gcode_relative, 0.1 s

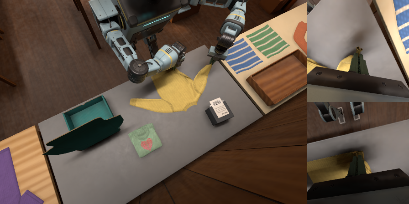R 341 61 19, -2 2 -100, -1 100 2, 2. L 457 290 78, 1 0 -100, 74 67 0, 3. Base. Camera 783 -379 956, -28 18 -94, 49 87 2

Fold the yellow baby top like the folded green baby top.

T1 G91 G1 X0.8 Y-1.2 Z0.1 A0.5 B-0.1 C0.0 S17.4
T2 G91 G1 X-0.1 Y-1.0 Z0.0 A0.0 B0.0 C0.6 S0.0
